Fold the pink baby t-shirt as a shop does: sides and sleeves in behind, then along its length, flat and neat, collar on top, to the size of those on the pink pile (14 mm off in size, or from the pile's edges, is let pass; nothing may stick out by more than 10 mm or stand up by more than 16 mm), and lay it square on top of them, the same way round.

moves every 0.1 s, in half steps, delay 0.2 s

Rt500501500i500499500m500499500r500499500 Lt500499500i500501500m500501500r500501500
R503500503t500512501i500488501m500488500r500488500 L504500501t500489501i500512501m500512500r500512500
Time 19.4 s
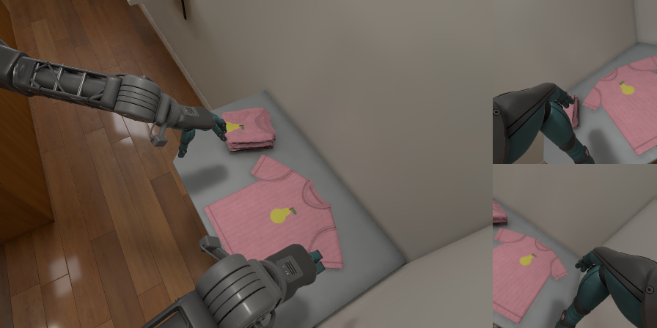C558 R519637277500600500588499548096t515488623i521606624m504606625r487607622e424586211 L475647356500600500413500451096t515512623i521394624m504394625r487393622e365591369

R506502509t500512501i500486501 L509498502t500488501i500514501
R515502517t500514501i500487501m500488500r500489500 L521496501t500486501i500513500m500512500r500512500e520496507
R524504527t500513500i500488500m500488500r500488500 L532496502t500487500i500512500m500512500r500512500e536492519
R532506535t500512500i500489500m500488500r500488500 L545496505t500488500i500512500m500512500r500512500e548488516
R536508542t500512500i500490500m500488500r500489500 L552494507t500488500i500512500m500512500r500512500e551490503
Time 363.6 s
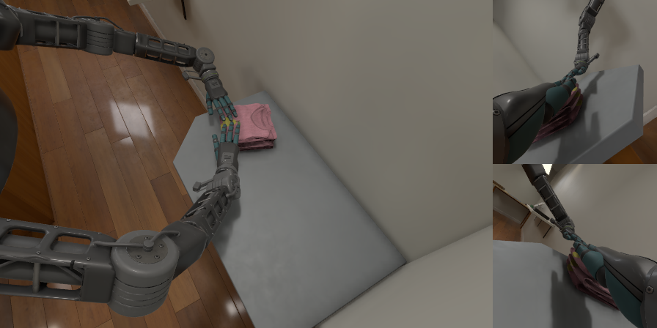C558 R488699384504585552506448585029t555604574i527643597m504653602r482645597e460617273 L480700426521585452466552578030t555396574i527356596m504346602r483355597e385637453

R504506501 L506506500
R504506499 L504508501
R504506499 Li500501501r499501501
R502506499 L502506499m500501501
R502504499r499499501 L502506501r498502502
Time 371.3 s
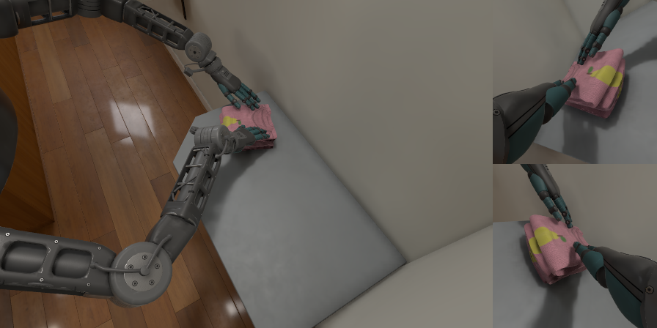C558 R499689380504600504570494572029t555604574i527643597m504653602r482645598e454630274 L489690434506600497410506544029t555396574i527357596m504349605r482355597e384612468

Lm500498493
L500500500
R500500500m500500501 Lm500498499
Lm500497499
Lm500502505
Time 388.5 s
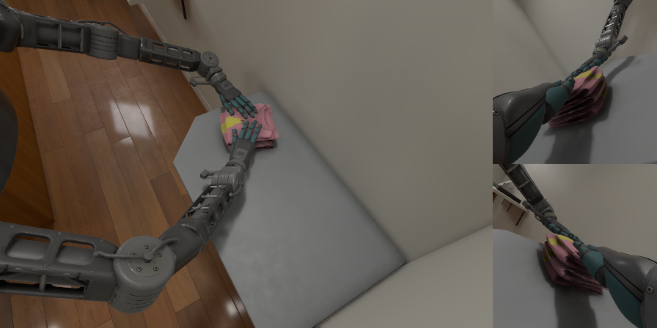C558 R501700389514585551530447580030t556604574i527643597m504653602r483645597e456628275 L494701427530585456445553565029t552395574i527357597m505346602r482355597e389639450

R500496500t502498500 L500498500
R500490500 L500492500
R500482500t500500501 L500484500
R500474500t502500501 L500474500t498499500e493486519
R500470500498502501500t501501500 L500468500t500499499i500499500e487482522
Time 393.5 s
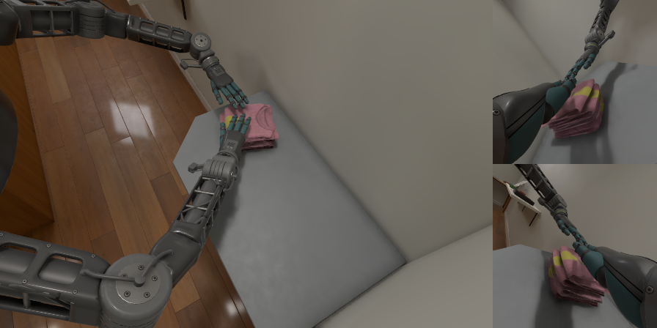C558 R494687384511589543522455587030t556604575i527643597m504653602r482645597e459618264 L486688430525589462449545573030t555396574i527357597m504347602r482355597e379628463

R494524500509484502500e508474545 L498524494491516498500
R492524502506486500500e502500532 L498524494494512500500
R494526502504490501500e499516521 L499524496496508499500
R494528502e497524511 L499526498
R496528499e495524505 L500526500
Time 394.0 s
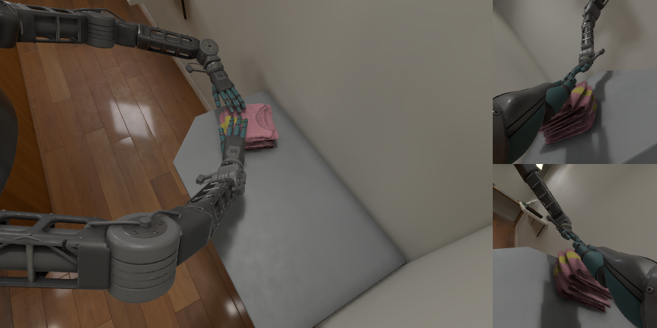C558 R493692385504585552511448585030t556604575i527643597m504653602r482645597e463605277 L486693428521586453461552576030t555396574i527357597m504347602r482355597e388632456

R500526500 L500526500
R500522500 L500522500
R500518500 L500520500
R500514500 L500516500
R500512500 L500514500
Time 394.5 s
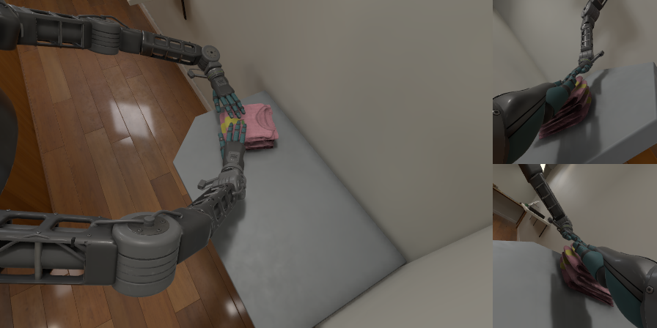C558 R492698385503585552511448585030t556604575i527643597m504653602r482645597e462610279 L486699428521585452462552576030t555396574i527357597m504347602r482355597e391634451

R500510500e498514499 L500510500r500501501
R500508500e497516495 L498508501
Re497512495 L498508501m500501500e504508491
Rm501500500
Li500501502r500503503
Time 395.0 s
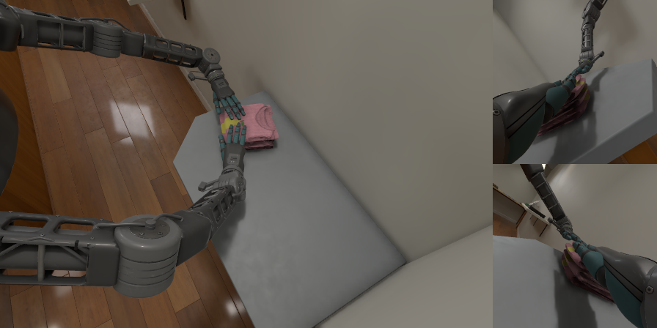C558 R492701385504585553511447584030t556604575i527643597m504654602r482646596e461614279 L486702428522585452462553576030t555396574i527356596m505346601r483354596e393636449

Ri499500500r500498502 Lm500502502
Lr499503504
Li500501501m499502503r499503504
Rm500499501r499498502 Lr499504504
Rr499498503 Lr499504504
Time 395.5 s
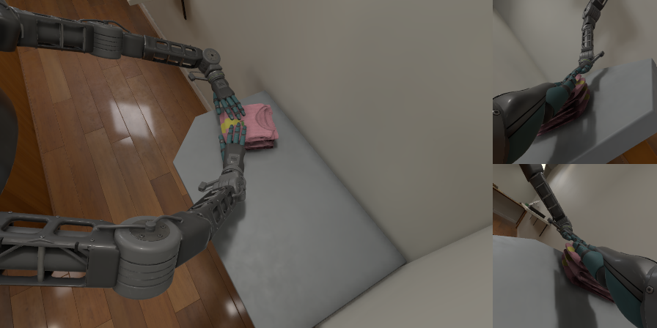C558 R492701385504585553510447584030t556604575i526644597m505654601r483646596e461614279 L486702428522585451462553576030t555396574i527355596m505346600r482354596e393636448

Li499503502m500502503
Lr500504505
L496504501
R498502499r500497503 Li500502502m500503503
R496504499 L494506500
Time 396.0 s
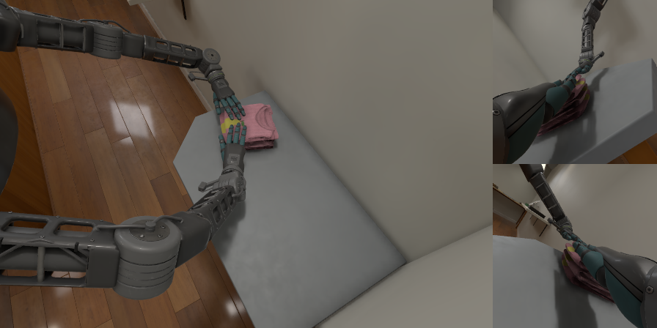C558 R492701385504585553510447584030t556604575i526644597m504653602r482646597e461614279 L486702428522585451462553576030t555396574i526357596m504346601r482354596e393636448

R496504499i500499500 L492506500i500502503
R494502500 L490506501
R491502498i501500500 L489506499i501501502r500504504
L487506499r501504504
R491504498 L487506499
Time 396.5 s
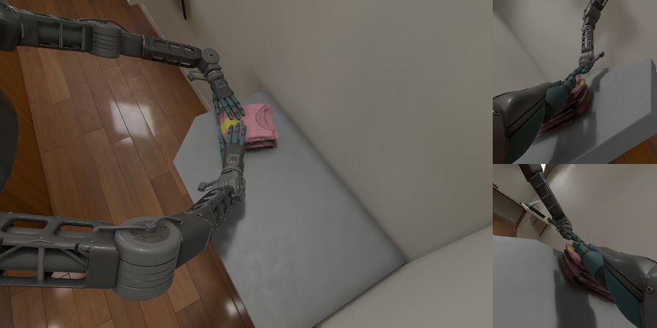C558 R492701385504585553510447584029t556604575i526643597m504653602r482645597e461614278 L485701428522585451462553576029t555396574i526357597m504347602r481355597e392637449

L487506499i501501501
R493504498 L489506499m501501501
L489506499r502503504
hold
Rr502497503 Li501500500r503503504
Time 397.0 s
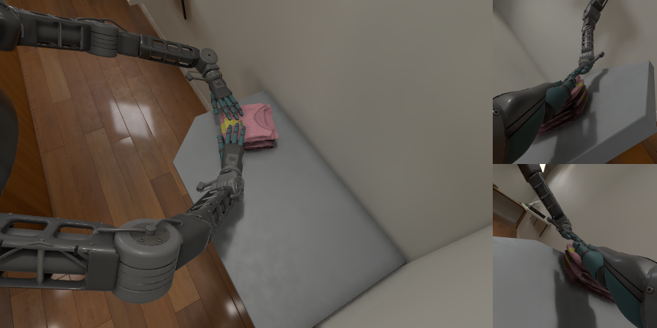C558 R491701385504585553511447584030t556604575i527644596m504653602r481645597e461615277 L484701428522585451462553575029t555396574i526357597m504347602r481355598e389637451

Lm502501501r503504504
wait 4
Lr503503504
Rr502498503 Lm500501501
hold
hold
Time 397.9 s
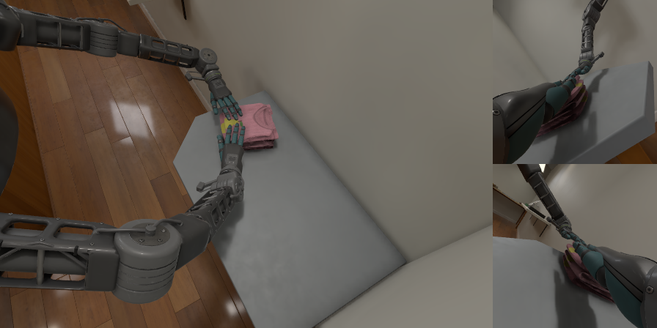C558 R491701385504585553511447584030t556604575i527644596m504653602r482645597e461615277 L483701428522585452461553575029t555396574i527357597m505347602r482355597e388637451

R496502499
Lr502504503
Rr501497503 Lm500501502
R496504499
hold
Li499500500r502503504
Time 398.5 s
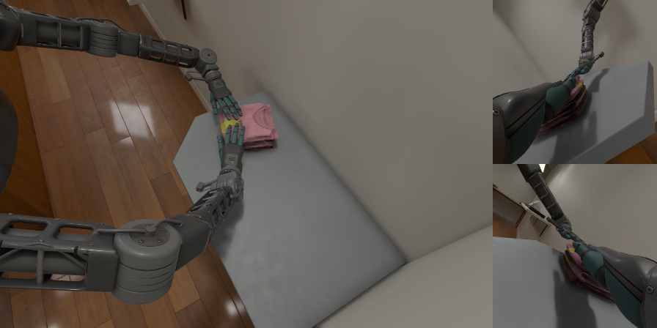C558 R491701384504585553511447584030t556604575i527644596m504653602r483645598e461615277 L483701427522585452461553575030t555396574i527357597m504346602r483356597e388637451

hold
Lm500501501
hold
Li500500501r501503504
hold
Li501501501
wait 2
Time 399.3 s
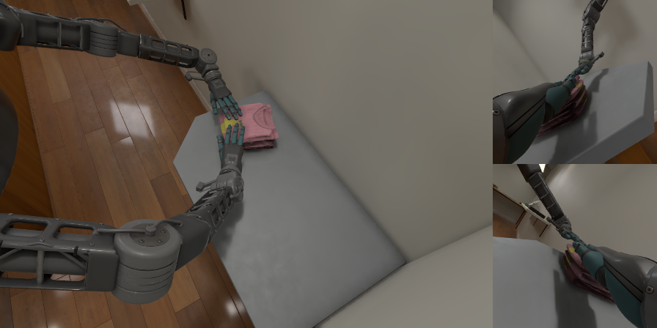C558 R491701385504585553511447584030t556604575i527644596m504653602r482645597e461615277 L483701428522585452462553576030t555396574i526356596m504346602r483355597e388637451

hold
Lm501502501r501503503
hold
hold
hold
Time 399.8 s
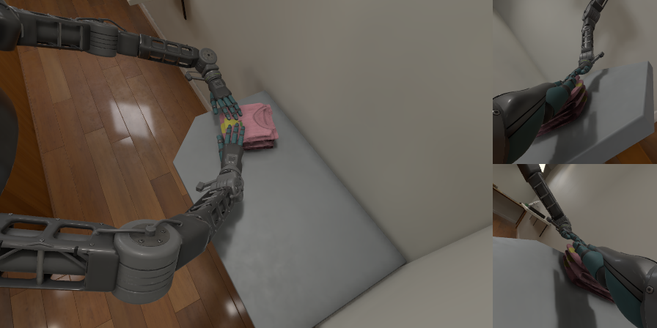C558 R491701385504585553511447584030t556604575i527644596m504653602r482645597e461615277 L483701428522585451462553575029t555396574i527356597m504347602r483355598e388637451

Lm500501501
L496504499
hold
Lm500501502
Li500501501
R498500499 L496502499m500501502
R498496499 L496498499
R498488499 L498490499r501503503
R498480501r501498502 L498482499
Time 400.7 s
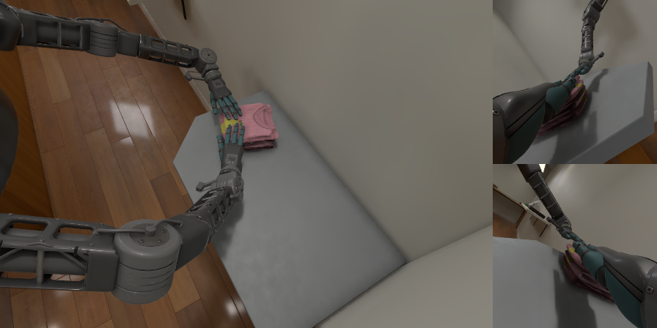C558 R491700385504585553511447584030t556604575i527644596m504653602r482645598e461615277 L483701428522585452462553576029t555396574i527357597m504347602r482355598e388637452

R500472500 L500476500i500500499r501502501
R502468499r500501499 L501470502m500499499r501500500
R503466497494506500500r499502498 L503464505505494503500i500499499r499498498
R503464497490512501500r499502498 L502464508509488504500
R499466496486518502500 L498466509514482507500r499498498
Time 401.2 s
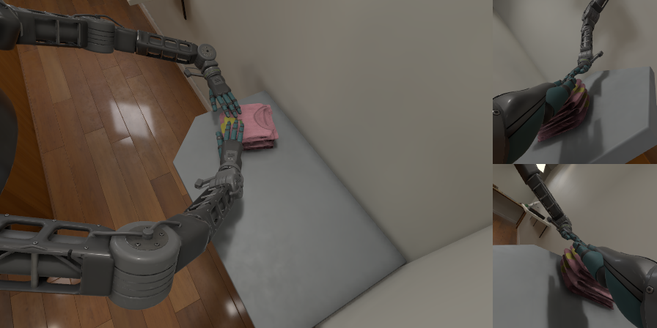C558 R491695384503585552511448585030t556604575i527643597m504653602r483643600e462611275 L483696427521585452461552576029t555396574i527357597m504348603r483358600e386636455

R497470495482520503500 L496466509519478507500
R498470492478522504500 L496468509519476509500e464456545
R504470491476524502500 L498468507520476511500
R510470489476524504500 L500470506518478512500
R509468494479524508500 L501470504516480512500
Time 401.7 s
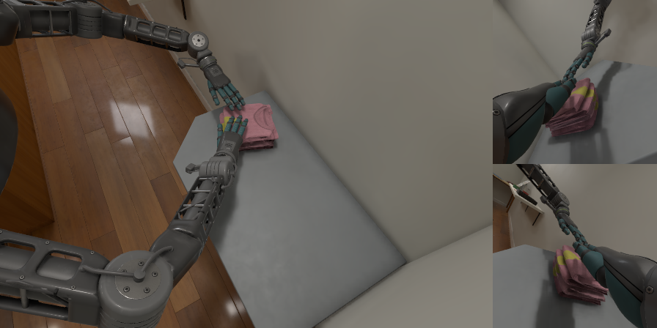C558 R491686383509592538525461588030t556604575i527643597m504653602r483645598e459617263 L483688430522592468446539575030t555396574i527356596m504347602r482355598e376628465

R505468497482522509500 L505470503514480513500
R504470499484520509500 L504468501512480513500
R502472501484518509500 L502470501510480516500
R504472501482518511500 L502472501511482518500
R504472501482518511500 L504474499511482518500
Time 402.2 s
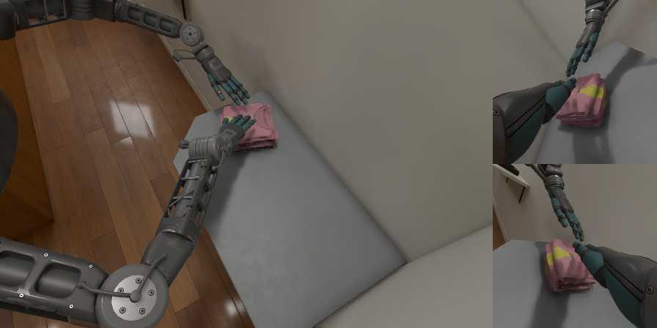C558 R492679380509598519545480587030t556604575i527643597m504653602r483645598e457621263 L483680432515598486428520567030t555396574i527356596m504347602r482355597e374616471

R504474501482518511500 L504474499512482515500
R502476499484518510500 L504476499510482514500
R502478501486516510500 L504478499510484514500
R502482501488514507500 L502482499507486512500
R502484501489512507500 L502484499507488511500
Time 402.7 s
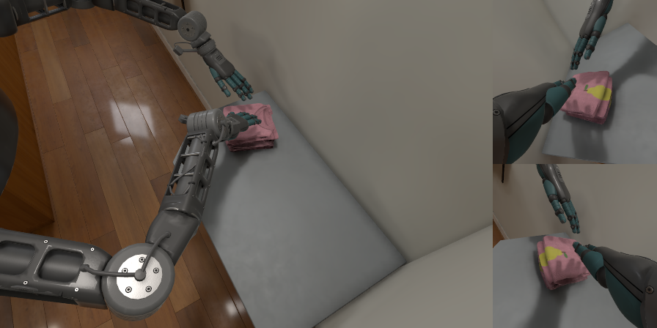C558 R493672379501600502561498580030t556604575i527643597m504653602r483645598e460616270 L483673433502600498416503555030t555396574i527356596m504347602r482355597e378608472

R502488501491510506500 L500488500506490509500
R501490502493508506500 L501490498504492507500
R502494501 L502494499503494505500e508486498
R501496502498502501500
R500498500498502501500 L500498500
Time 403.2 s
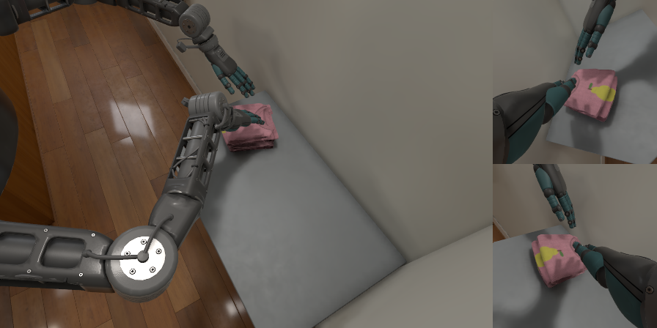C558 R493668379494600494568509572030t556604575i527643597m504653602r483645598e462613275 L483669433492600504411491545030t555396574i527356596m504347602r482355597e382605471

R500500500
hold
hold
Lt503502501i499502502
Lt519519512i498510511m500506506r500502502
Lt522547530i496522520m500517514r502511510
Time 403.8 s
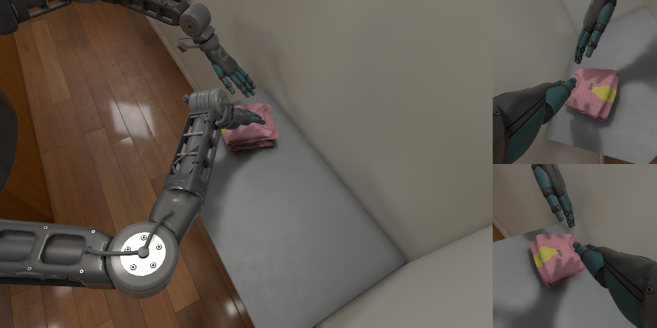C558 R493667379493599492569510571030t556604575i527643597m504653602r483645598e462612276 L483669433491599505411490544030t555396574i527356596m504347602r482355597e382603471

Lt500575544i495531523m500532520r504524519
Lt457589540i496523515m500536515r504530519
Lt446571521i498517508m500529508r503521512
Lt455542504r502515506
Lt478519497
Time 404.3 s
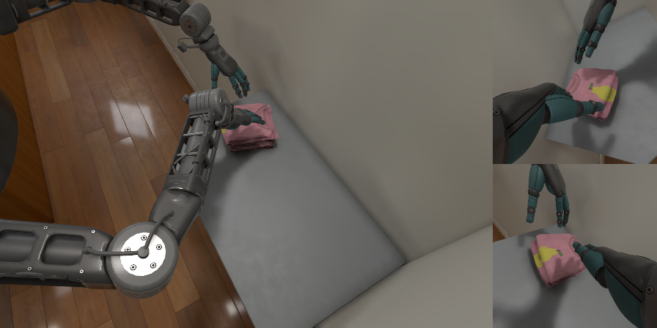C558 R493668379493599492569510571030t556604575i527643597m504653602r483645598e462612276 L483669433491599505411490544072t562469620i522386621m504378623r486378616e382603471

Lt490507498
hold
Rt503498501i499498502
Rt518481511i498490510m500494506r500498502
Rt521453530i496478520m500483514r502489510
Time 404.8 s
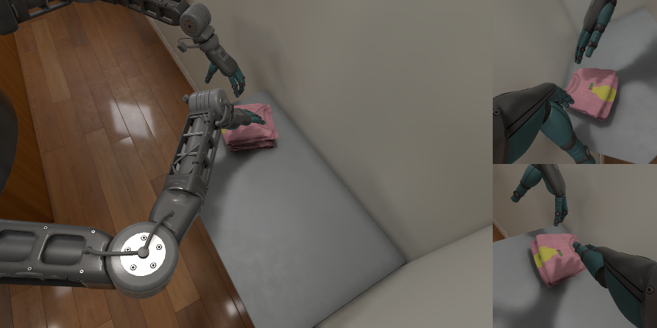C558 R493668379493599492569510571030t556604575i527643597m504653602r483645598e462612276 L483669433491599505411490544096t516512623i521394624m505393625r488393621e382603471

Rt500425543i495469523m499467519r503479517
Rt456410539i496477515m499467515r504474517
Rt445429522i498483509m500472509r503481511
Rt455458504m500485503r502484507
Rt479482497r501489504
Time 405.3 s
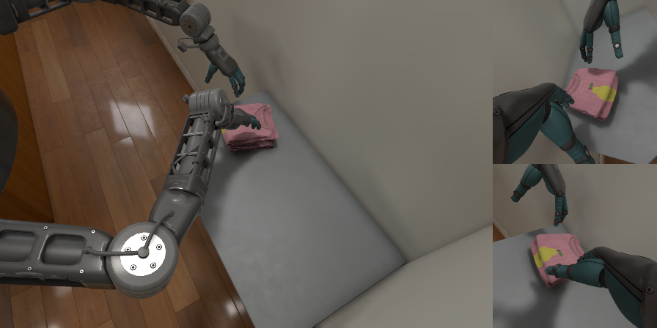C558 R493668379493599492569510571072t562530620i522614621m504621622r486624614e462612276 L483669433491600505411490544096t516512623i521394624m505394625r488393621e382603471

Rt490493498
Rt496507500i500490501m500488500r500485501 L502500501498498501500t499489501i500510501m499513500r500512500
R502500499502504501500t498508501i500488501m500487500 L502500501498496501500
R506500498504508501500t499512501m500488500r500489500 L505500503496492501500t499493500i500509501m500511500r500512500
R510500497507512502500t500508502i500499500m500501500r500498500 L509500504494490500500t500495500i500506501r500505500
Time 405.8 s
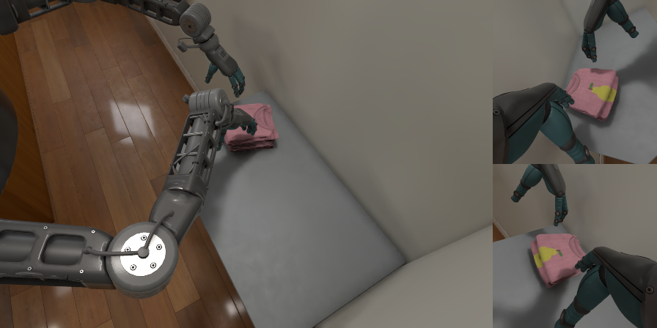C558 R493668379493599492569510571096t516488623i521604625m504606625r488606621e462612276 L483669433491600505411490544096t516512623i521395624m504394625r488393622e382603471

R514500498511516503500t500499500i500499499m500498500r500498500 L512500505489484499500t500495501i500505501
R518502499513520503500t500499500i500499500m500498500 L516502506487480499500t500488501i500508500m500504500
R520502499516524504500t500508501i500492500m500493500 L519502509483476498500t500496500i500501500m500501500
R522504496518528504500t500501499i500499500m500499500r500499500e497508488 L521504509481472499500t500493500i500503500m500503500
R524506496518530504500t500498498i500501499 L522506511481470499500t500505500i500497500m500499501
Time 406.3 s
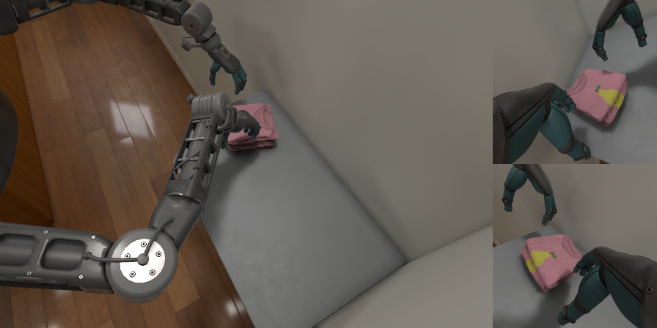C558 R496668379491600500576507564079t515500626i521592625m504594625r488594622e461614274 L485669434491600497407493535075t515498625i521409626m504408625r488407622e383604470

R524506498518530504500t500495498i500504500 L523506508481470499500t500505500
R522508498518528506500t500499499i500501500 L523506508483472498500m500498500
R522508498518526504500t500502500i500501500 L520508507483474498500
R520512499516524504500 L518512506485474498500
R518512499514524505500 L518512506485476498500
